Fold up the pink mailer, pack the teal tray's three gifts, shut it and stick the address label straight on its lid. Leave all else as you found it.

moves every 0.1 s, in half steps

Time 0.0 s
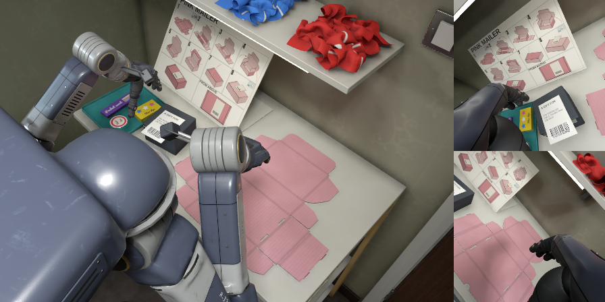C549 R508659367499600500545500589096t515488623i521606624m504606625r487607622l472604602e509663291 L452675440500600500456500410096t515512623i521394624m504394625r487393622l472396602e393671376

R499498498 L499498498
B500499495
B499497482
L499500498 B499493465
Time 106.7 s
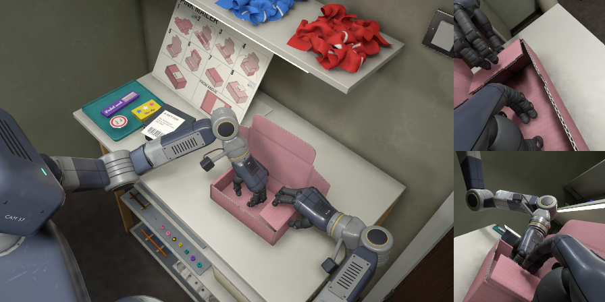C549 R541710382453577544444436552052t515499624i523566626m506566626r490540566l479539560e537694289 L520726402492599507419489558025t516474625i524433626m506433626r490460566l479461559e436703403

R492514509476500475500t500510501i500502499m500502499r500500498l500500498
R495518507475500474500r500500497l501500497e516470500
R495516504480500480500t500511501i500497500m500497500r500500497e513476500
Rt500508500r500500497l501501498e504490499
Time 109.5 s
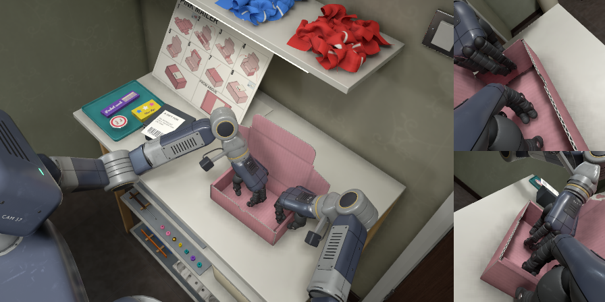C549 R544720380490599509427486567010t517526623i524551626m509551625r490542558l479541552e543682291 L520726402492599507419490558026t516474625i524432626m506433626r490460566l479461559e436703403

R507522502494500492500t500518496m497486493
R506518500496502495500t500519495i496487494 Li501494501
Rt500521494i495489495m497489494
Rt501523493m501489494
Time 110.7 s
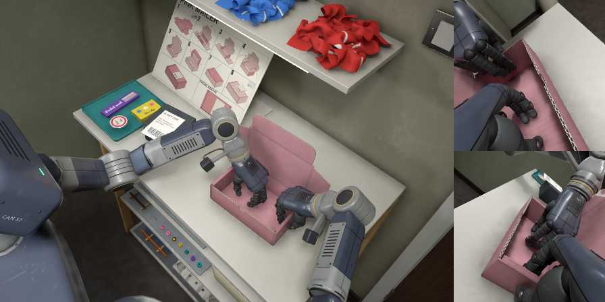C549 R544721381493599508427489568007t517528623i524549625m505549625r490543556l478542551e544681291 L520727402492599507419489558025t516474625i524433625m506433625r490460566l479461559e436703403

R502532499t499510498i499493497m500493497
R503534497t499509498i498495498m501495498 Li501495502
R505532496t500508498
R506534495t500508499i499496499m499496499
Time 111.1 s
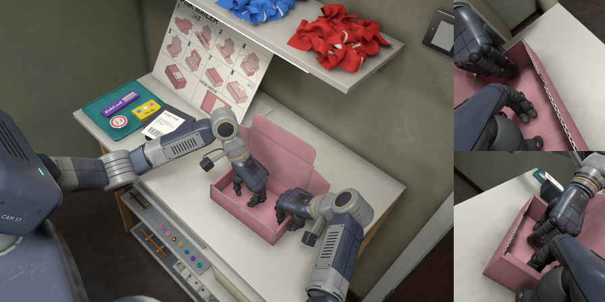C549 R544723381493599508427489567006t516526623i523548625m507548624r490544555l478542551e543682291 L520727402492599507419490558026t516474625i524432625m506433626r490460566l479461559e436703403

R506538495t500507499m499497499
R506542492i499497499 Li501496502
R508546491 Li501497502
R509548489
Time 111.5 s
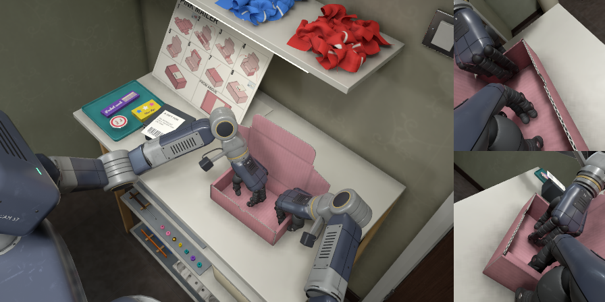C549 R544724381495599509426490567006t516525624i523546624m506547624r490544555l478542551e543682291 L519726402492599507419490558026t516474625i524432626m506433626r490460566l479461559e436703403

R509550489
Rt500508498 Li501498501
hold
Li501499500
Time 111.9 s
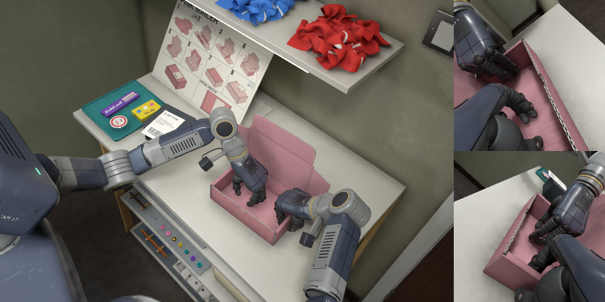C549 R544724381496600509426491566006t516525624i522546624m506546624r490544554l478542551e543682291 L519726402493600507419490558026t516474625i524432627m506433626r490460566l479461559e436703403

R511546488t500508499
hold
Li501500500
hold
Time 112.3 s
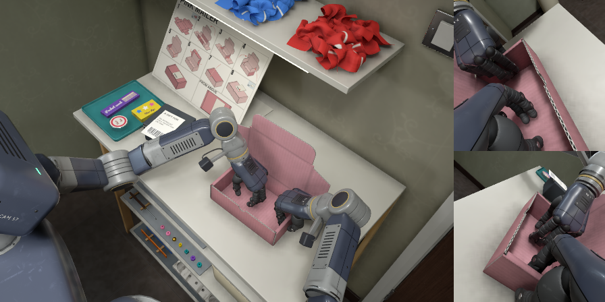C549 R544724381496600509426491566006t516525624i522546624m506546624r490544554l478542551e543682291 L519726402493599507419490558026t516474625i524432626m506433626r490460566l479461559e436703403

hold
Li501501500
Rt500507499
R510546487i500500499m500500499
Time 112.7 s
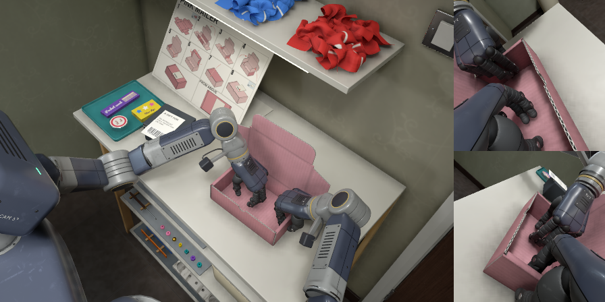C549 R544724381496600509426491566006t516525624i522546624m506546624r490544554l478542551e543682291 L520727402492599507419490558026t516474625i524432625m506433626r490460566l479461559e436703403

R511548485t499506499
R511550485r500499503l501499501 Li501502501
R511552485m500500501
R513552484t500506499i501502501l501499502
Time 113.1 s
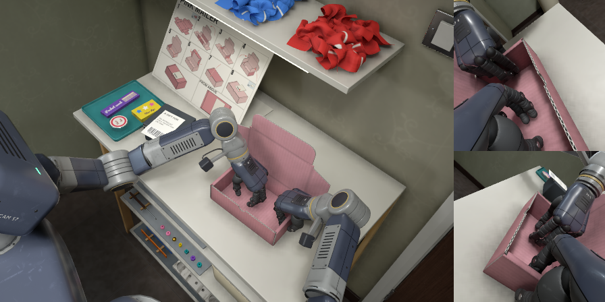C549 R544724381496599509426491566007t516524624i522545624m506547624r490543554l478541551e543683291 L520726402493599507419490558026t516474625i524432626m506433626r490460566l479461559e436703403

R513554484r500499504
Li500503500
R506504500500500500500 L506504500500500500500
hold
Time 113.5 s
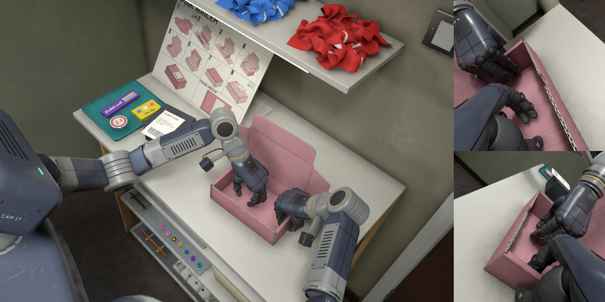C549 R545724381500600509425494566007t516526624i523548625m506548625r490542556l478541553e543682291 L521727402493600506419491558024t516474625i524435625m506433626r490460566l479461559e436704403

Rt499507499i499496498m500495498r500499503 Li500502500
hold
Rt500507499m499496499 Li500499501
Rt500506499i499498499m499497499 Lt499502500i500496500m500498500
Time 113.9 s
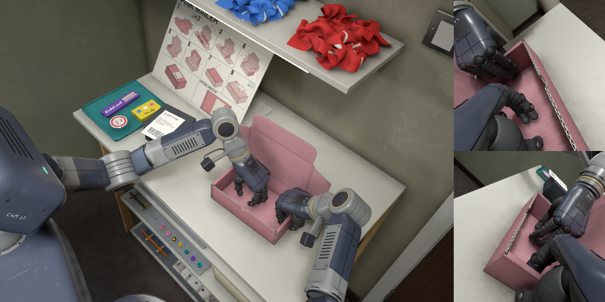C549 R545724382498599510425492566006t516525624i523546624m506547625r490543556l478541553e543683290 L521727402493600506419491558024t516474625i524435626m506433626r490460566l479461559e436704403

Rt500502500i500499500m500499500r500500501 Lt499510500i500486500m500489500
Rt500499500i500501501m500501500 Lt500518500i501476500m500481500
Rt500498499i500502500m501502499 Lt500519499i501473499m500482500
Rt500497500i500503500m500504500 Li500472497m500481499
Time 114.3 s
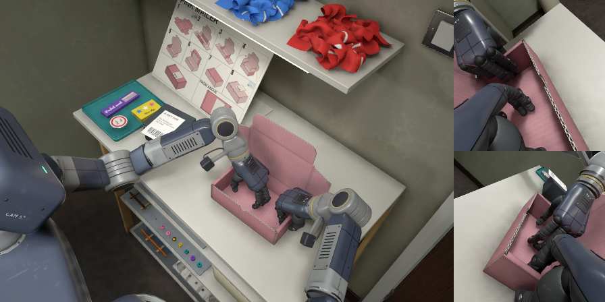C549 R545724382497599510426491566009t515523624i523546624m507548625r490543556l478541553e543683290 L520726402493600507419491558061t515492624i524414625m506416625r490460566l479461559e436703403

Rt500496500i500501499m501505500 Li499478497m500486499
Rt500491500i502524500m500515500r500500504l500499502 Li499486497m500488499
Rt500494500i502527500m500519500r500499505l500499504 Li500503501
Rt500499500i501523499m499516500r500498506l500499503 Li500511503
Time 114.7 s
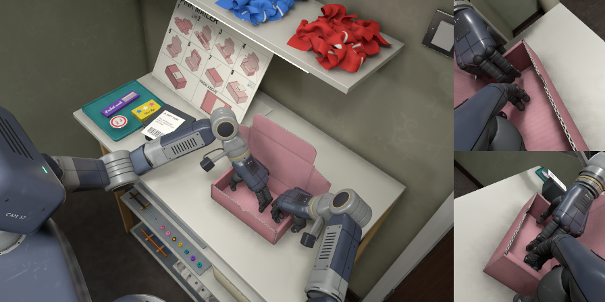C549 R545724381497599510426491566035t515516624i525567625m507565625r490542557l478540555e543683290 L520726402493600507419491558076t515495624i524400623m506407624r490460566l479461559e436704403

Rt500505500i499508499r500498511 Lt500500501i500512503m500495501
Rt500507500i499500501r500499509l501500502 Li500509502m500497502
R499508498r500499510 L497502503i500509501m500500501
R498506501497500503500r499500509 L497496503i500507501m500501501
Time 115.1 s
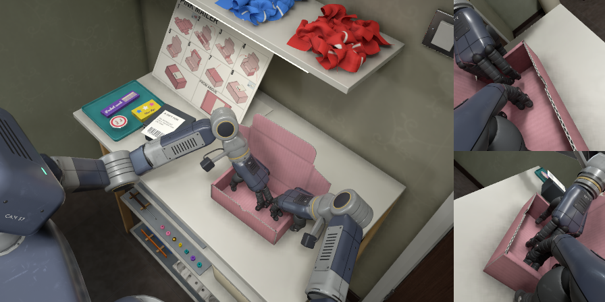C549 R545723381497599511426491566032t515523624i524570625m506570625r490540563l479539557e543683290 L521726402493600507419491558072t515495625i524411626m506404625r490460566l479461559e436703403

R497494503r499500510l500500502 L498472501i500505500m500503501
R497478500r499501510 L497440500i500499500m500505501
R497454500r500501508e510470505 L490406501m500505500
R499432498r500500502 L479386503500496500500
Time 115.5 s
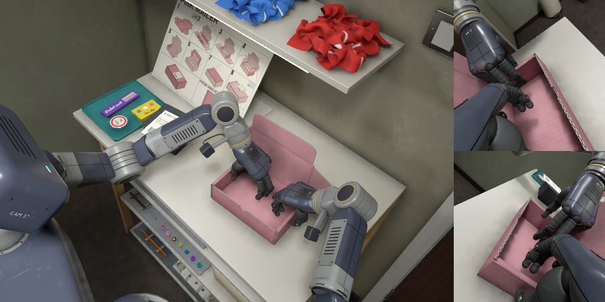C549 R545716382496599509426491566032t515523624i524570626m506570625r490540574l478539559e544679290 L520711402493600507419490557069t515495625i524412626m506409626r490460566l479461559e439698406

R499426490r501500498 L456404514500482500500
R502430480r500500496 L438438526502464499500
R507442471500506500500 L429468540500450497500
R512456461501514502500r500500495e506484461 L427486547500440497500
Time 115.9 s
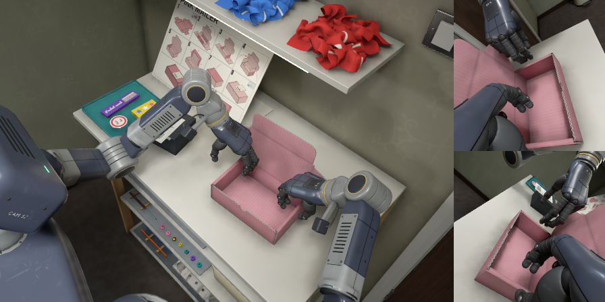C549 R547702376496599510428490569032t515523624i524570626m506570625r490540570l478539559e546673288 L506698409493600505405492530069t515495625i524411626m506410625r490460566l479461559e434698409

R515472453503524503500r500501497e500498442 L428492548502436499500
R517484449503530503500r500500498e494508431 L430492547503436497500
R517488446504534505500r500500499 L428492545502436496500
R517490446504534505500 L427494547500436497500
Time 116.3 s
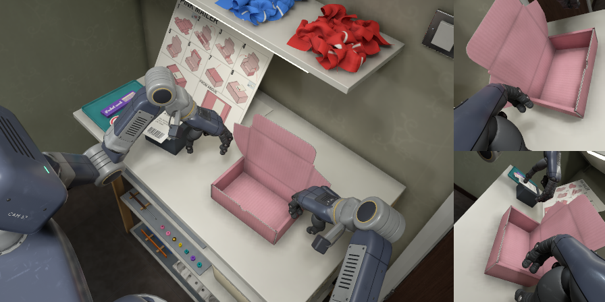C549 R551698365496599513447487584032t515523624i524570626m506570625r490540567l478539559e545674272 L491696420494600503402495480069t515495625i524411626m506410625r490460566l479461559e424705409

R518490448503534503500 L420494558502436499500
R518490448501534504500 L414494571503436497500
R517490446502534506500e476508439 L406496581502436496500e451512505
R517490446504534505500e474506438 L399498589500436497500e448508507
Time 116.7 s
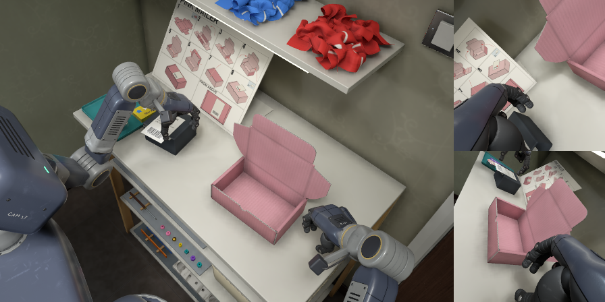C549 R556696353497599516471483594032t515523624i524570626m506570625r490540567l478539559e540677258 L471695436496600501424498436069t515495625i524411626m506410625r490460566l479461559e415708409

R515488447503534503500 L396498591502438499500
R515488447503534503500 L396498591503438497500
R517490446503534503500 L396498594503436497500
R518490448503534503500 L399498591502438499500
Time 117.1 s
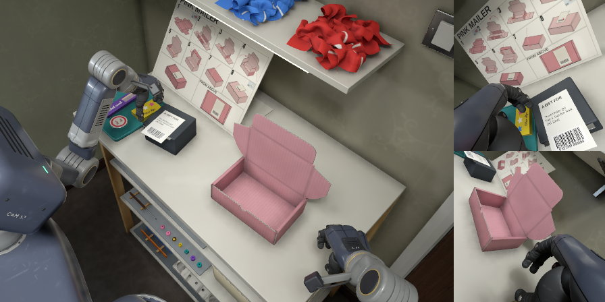C549 R560693342499598519498481598032t515523624i524570626m506570625r490540567l478539559e533679245 L448695457499600500463500407069t515495625i524411626m506410625r490460566l479461559e406709410

R515492459503528503500e473500462 L416496574502450499500
R508494469501518502500 L441498554502464499500
R504496483500510500500 L469500529503480500500
R500498494 L489500509
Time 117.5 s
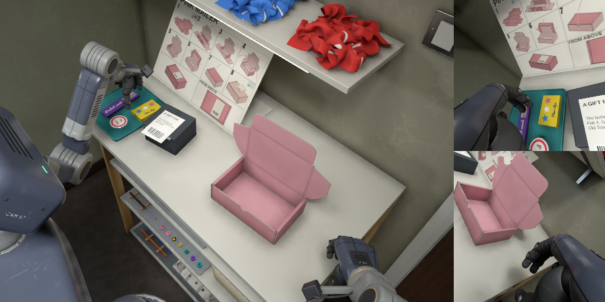C549 R562692336500598520510480597032t515523624i524570626m506570625r490540567l478539559e528680239 L437695467499600501486501401069t515495625i524411626m506410625r490460566l479461559e402708412

hold
L500498497500500500500
hold
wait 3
R497500497
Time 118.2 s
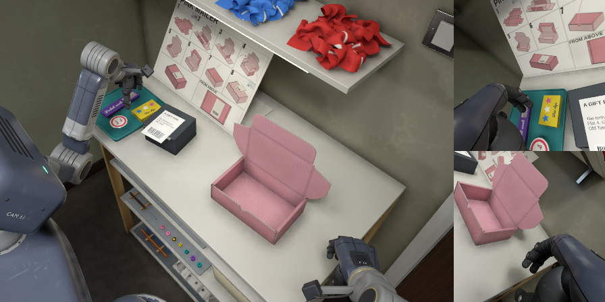C549 R562692336500598520510480597032t515523624i524570626m506570625r490540567l478539559e528680239 L437694466499600501486501401069t515495625i524411626m506410625r490460566l479461559e402708412

hold
hold
hold
B500501504
B500505516
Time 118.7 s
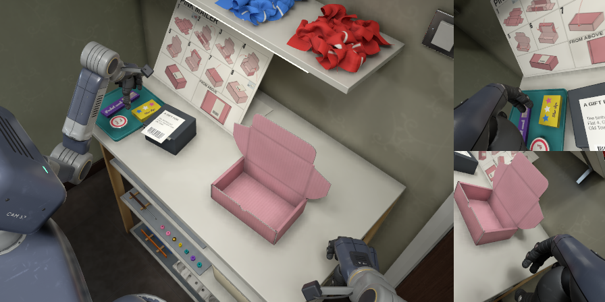C549 R562692336500598520510480597032t515523624i524570626m506570625r490540567l478539559e528680239 L437694466499600501486501401069t515495625i524411626m506410625r490460566l479461559e402708412

B501509528
B501510530
B501507519
L499500498
